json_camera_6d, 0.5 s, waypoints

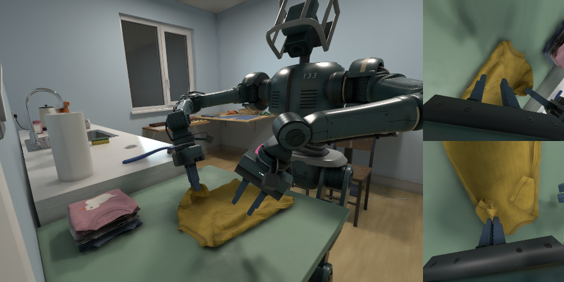R -48 140 628, 26 97 -4, 56 -19 -81, 3. L 78 152 492, -37 82 43, -80 -52 30, 32. Base. Camera 1182, -5 -97 -23
{"right": {"position": [-0.048, 0.140, 0.628], "rotation": [0.787, -0.183, 0.589, 0.560, -0.187, -0.807], "gripper": 0.003}, "left": {"position": [0.078, 0.152, 0.492], "rotation": [-0.473, 0.230, -0.851, -0.799, -0.519, 0.303], "gripper": 0.032}, "base": [0.000, 0.000, 0.000]}

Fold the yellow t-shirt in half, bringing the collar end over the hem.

{"right": {"position": [-0.067, 0.127, 0.638], "rotation": [0.722, -0.192, 0.665, 0.580, -0.356, -0.733], "gripper": 0.005}, "left": {"position": [0.055, 0.154, 0.523], "rotation": [-0.316, 0.255, -0.914, -0.924, -0.299, 0.236], "gripper": 0.035}, "base": [0.000, 0.000, 0.000]}
